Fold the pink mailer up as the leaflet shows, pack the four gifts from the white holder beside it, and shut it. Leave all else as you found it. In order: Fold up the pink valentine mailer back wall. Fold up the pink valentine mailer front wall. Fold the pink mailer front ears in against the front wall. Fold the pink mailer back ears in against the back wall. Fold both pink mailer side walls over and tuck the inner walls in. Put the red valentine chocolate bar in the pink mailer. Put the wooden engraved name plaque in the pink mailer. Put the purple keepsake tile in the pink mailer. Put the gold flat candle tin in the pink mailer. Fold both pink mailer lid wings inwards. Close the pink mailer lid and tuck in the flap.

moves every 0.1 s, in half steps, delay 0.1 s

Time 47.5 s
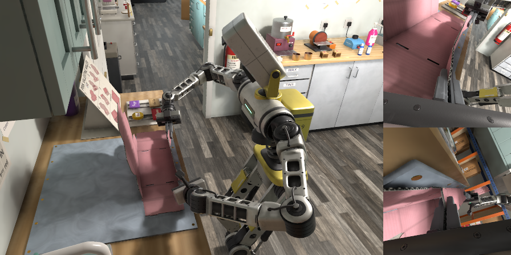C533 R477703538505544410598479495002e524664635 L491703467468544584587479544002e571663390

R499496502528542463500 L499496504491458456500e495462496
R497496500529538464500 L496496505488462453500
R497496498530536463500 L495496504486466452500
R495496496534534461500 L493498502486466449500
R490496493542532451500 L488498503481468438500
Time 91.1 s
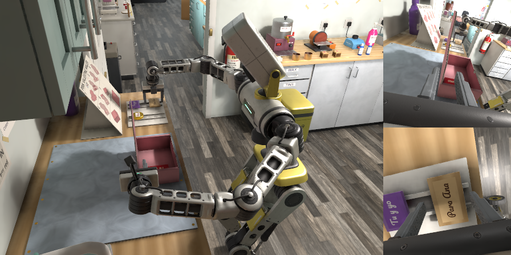C533 R449708630496598517598500521081e522655635 L456666450481521596598500520029e538664404

R500500500
R500500500500502500472
hold
hold
hold
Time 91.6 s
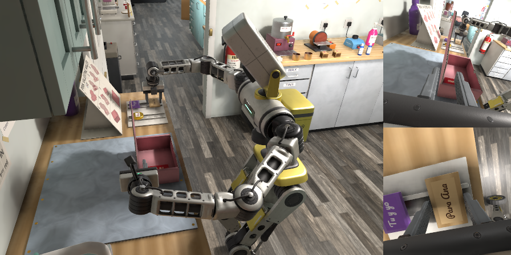C533 R449708630497598517598500520057e522655635 L456666450481521596598500520029e538664404

hold
R501500498500498500494
hold
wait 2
R499480502
R500456497
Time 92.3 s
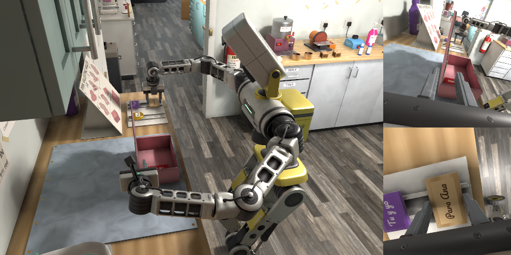C533 R449708630496598517598500521057e522655635 L456666450481521596598500520029e538664404

R502426477500494500500e497478500
R507410450500486500500
R514432415500468500500
R518468386500452500500
R519488374500444500500
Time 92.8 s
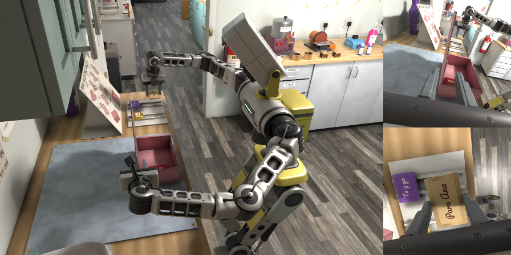C533 R450692623494598517596501529057e521651635 L456666450481521596598500520029e538664404

R519492372498442499500
R520494370500442497500
R519496372500442497500e460494467 Le500502500
R519496372498442499500
R519494372498442499500
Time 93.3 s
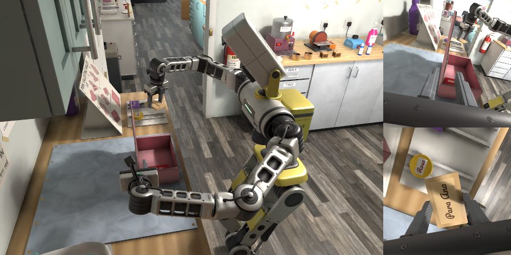C533 R456689589487598513568499573057e513650629 L456666450481521596598500520029e538664404

R519494372500442500500
R519494372499444502500
R519494372497448500500
R516496372498454499500
R513500372500464500500
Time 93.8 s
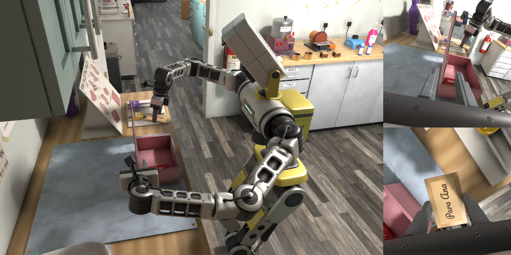C533 R461687550483598503517500599057e499650613 L456666450481521596598500520029e538664404

R510504373500474500500e456490402
R509506372500480500500
R509506372499484502500
R509506372499484502500
R506504375499484502500
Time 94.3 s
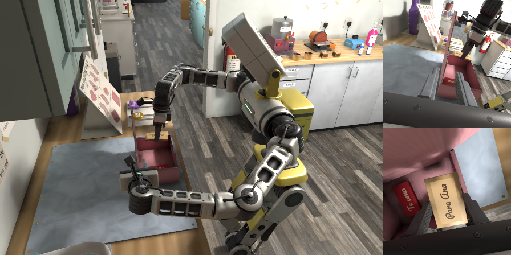C533 R465688516483599499492499600057e488648585 L456666450481521596598500520029e538664404

R506504389499486502500
R504504411497490500500
R503502450
R499500484500498500500
hold
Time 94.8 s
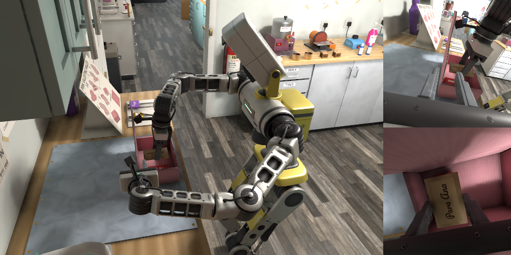C533 R466689490483598497481500598057e487647562 L456666450481521596598500520029e538664404

hold
hold
hold
R500532500
R500564500
R500576500
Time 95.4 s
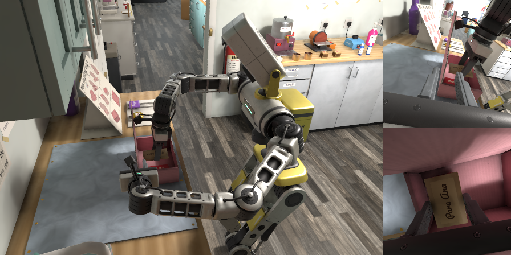C533 R466691490483598497480500598057e487648561 L456666450481521596598500520029e538664404

R500566500
R500548500
R500530500500500500513
R500514500
hold
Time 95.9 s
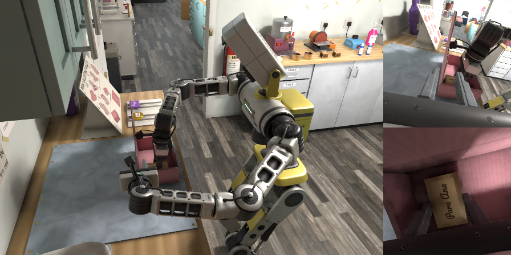C533 R466707490483599497480500598059e487655562 L456666450481521596598500520029e538664404

hold
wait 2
R506446502
R509398512500502500500
R505396544499506502500
R499428582500510500500
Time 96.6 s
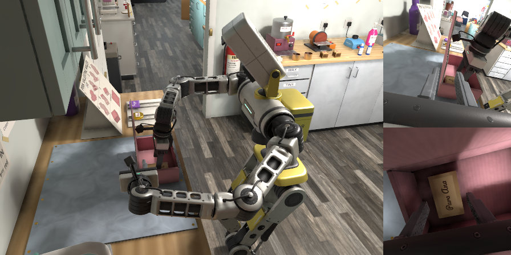C533 R467699490483598497480500598070e487650563 L456666450481521596598500520029e538664404

R491462608500514500500
R489490622501516498500
R488500626501516498500
R488502629501516498500
R486502629501518498500
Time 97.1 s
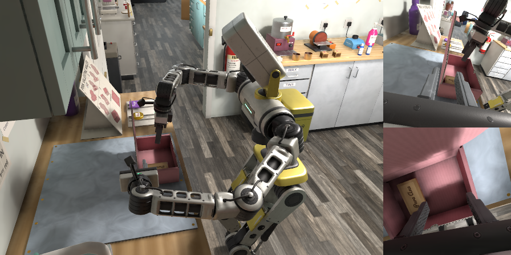C533 R466686515482598498492500600070e488647588 L456666450481520596598500520029e538664404

R481504626500522500500
R470506623500532500500
R458508619501540498503
R450510617501548498500
R446512615500552500500
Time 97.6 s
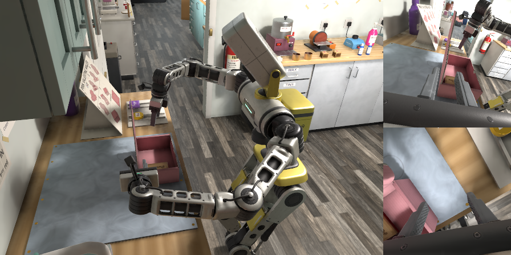C533 R460687549482598502515501599072e499649613 L456666450481521596598500520029e538664404

R445512614500554500500
R443512612502552501500
R443512612502552501500
R445510614502554501503
R444510615500554500500
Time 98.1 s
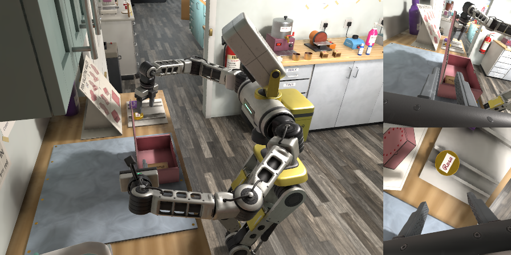C533 R445690580486599510559500581073e505650622 L456666450481521596598500520029e538664404

R443510612500552500500
R444510608502550501500
R448510603502548501500
R453508590502542501500
R459506574502536501500
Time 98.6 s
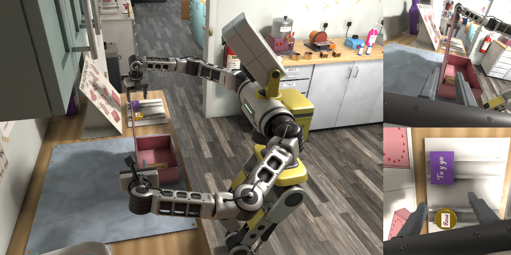C533 R430693610493599515590500543076e502650617 L456666450481521596598500520029e538664404

R473502550502524501500
R487500520502510501500
R495498504
hold
R498500499502500501500
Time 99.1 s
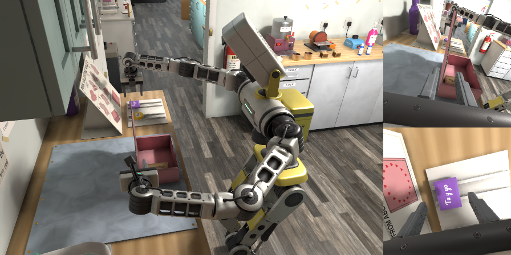C533 R423694624497599516598500521076e496648608 L456666450481521596598500520029e538664404

hold
hold
R500542500
R498580499500502500500
R498574499
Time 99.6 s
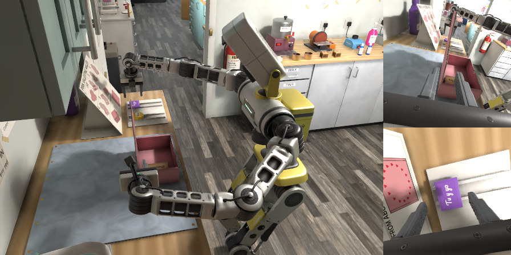C533 R423695624496598517598500521076e496650609 L456666450481521596598500520029e538664404

R500540497
R501514498
hold
hold
R500500500500500500474
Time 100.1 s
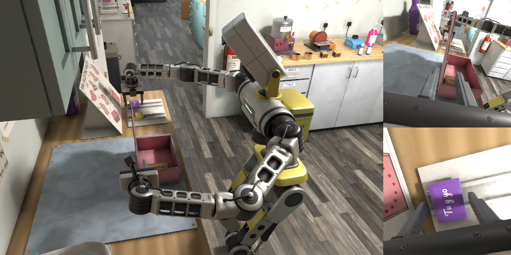C533 R423708624496598517598500520076e496654609 L456666450481521596598500520029e538664404

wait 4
R500500500500500500494
hold
hold
R500480500
R501456496
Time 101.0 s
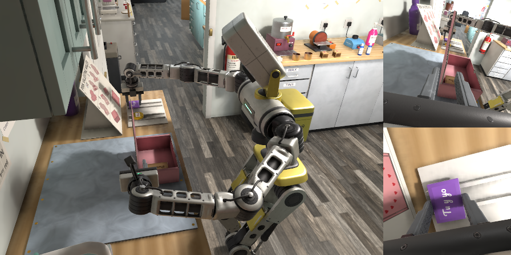C533 R423708624497598517598500520054e496654609 L456666450481521596598500520029e538664404

R509424474500492500500
R520408450500484500500
R534432425500470500500
R546470409498458499500
R552490397498450499500
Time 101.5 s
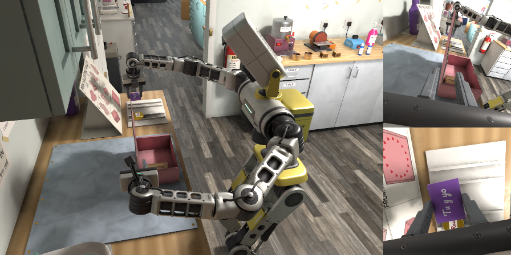C533 R428690612493598517593501536054e500649615 L456666450481520596598500520029e538664404

R559494384498444499500
R562494377500440497500
R564494375500440497500
R563494372498440499500
R563496372498438499500
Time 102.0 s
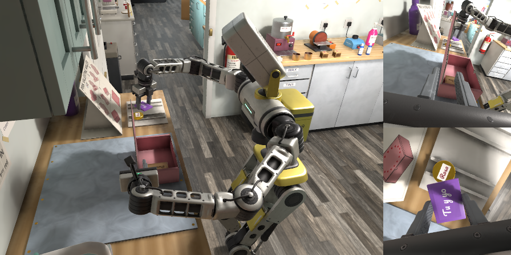C533 R444688581486598511562500578054e505650621 L456666450481521596598500520029e538664404

R563496372500438497500e477494470 Le500502500
R562494374500438497500
R554494371498442499500
R545500366498446499500
R529504364500454500500
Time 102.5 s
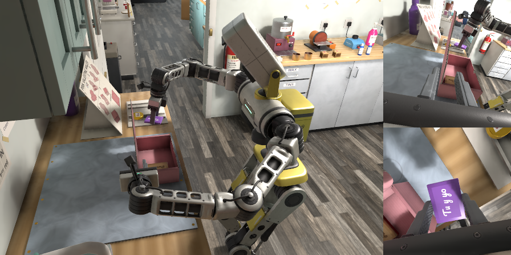C533 R460687547483598502512500599054e498649612 L456666450481521596598500520029e538664404

R512508364500464500500
R500508373500472500500
R497508388497476500500
R497506420497484500500
R499504464
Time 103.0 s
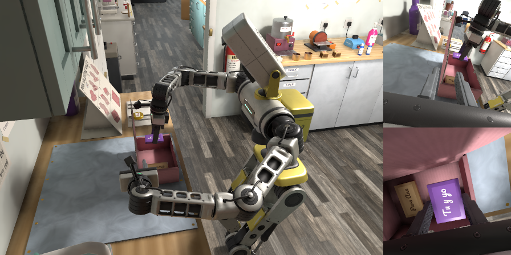C533 R462689513483599497482500598054e488649586 L456666450481521596598500520029e538664404

R498500493499498502500
R499500502
hold
R500520500
R499554502
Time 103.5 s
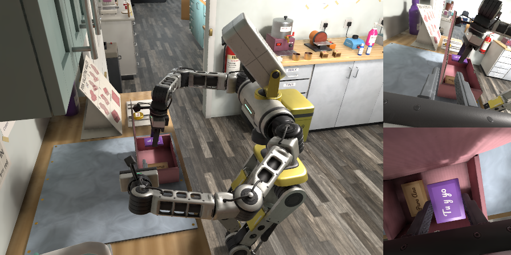C533 R462689511483598496480500598054e487649582 L456666450481521596598500520029e538664404

R499578502
R500584500
R501570498
R500546500
R500522500500500500513
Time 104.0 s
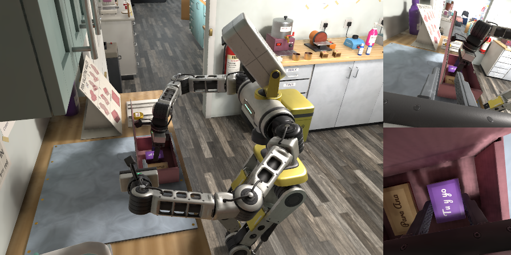C533 R462707511483598497480500598054e488658583 L456666450481521596598500520029e538664404

R500508500
hold
hold
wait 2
R504446501
R510396507
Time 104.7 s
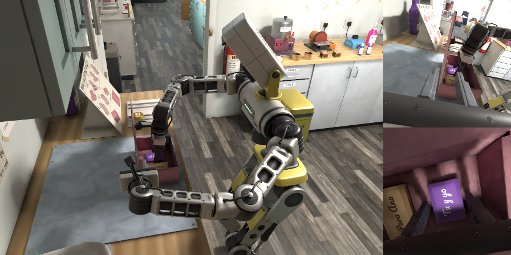C533 R462710511483598497480500598067e488659583 L456666450481521596598500520029e538664404

R509386532500506500500
R505410564500514500500
R499448594500520500500
R495482616501526498500
R486500625501536498500
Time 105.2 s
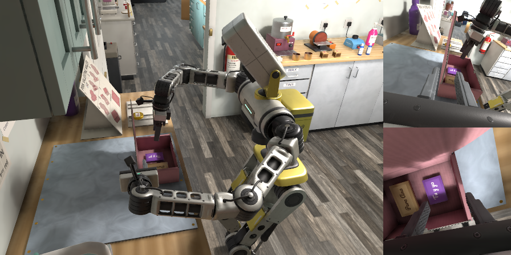C533 R463687520482598497487500599067e490648593 L456666450481520596598500520029e538664404

R476506625500544500504
R463510612500554500500
R452514601501564498504
R445516594501568498500
R444514591500568500503
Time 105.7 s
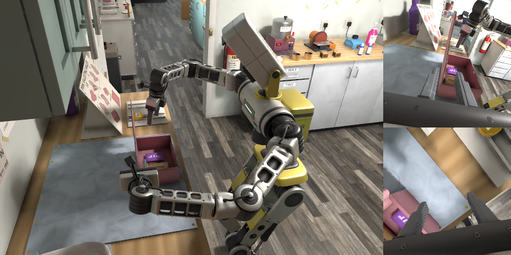C533 R455688555484599506533500594073e499650613 L456666450481521596598500520029e538664404

R446514589502568501500
R446514589502568501500
R446514589500568500500
R447514588500568500504
R453514580502560501500
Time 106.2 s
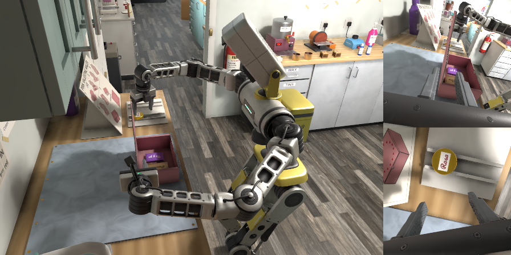C533 R442692577490599514580500560076e501651616 L456666450481521596598500520029e538664404

R459512564502550501500
R476506539502530501500
hold
hold
hold
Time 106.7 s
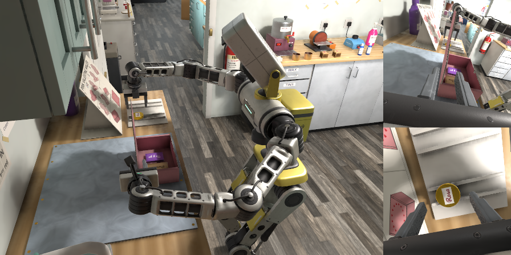C533 R432695593497599517598500521080e499651613 L456666450481521596598500520029e538664404

R498542499
R498580499
R498572499
R500538497
R501514498
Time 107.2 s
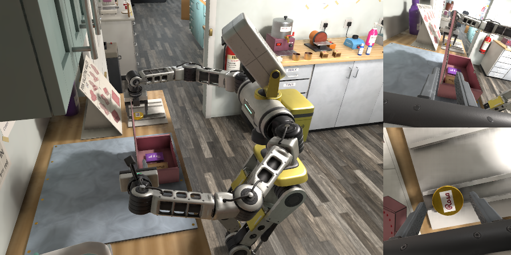C533 R432705593497598517598499521080e499656613 L456666450481521596598500520029e538664404

hold
R500500500
R501500498500500500473
hold
R500500500
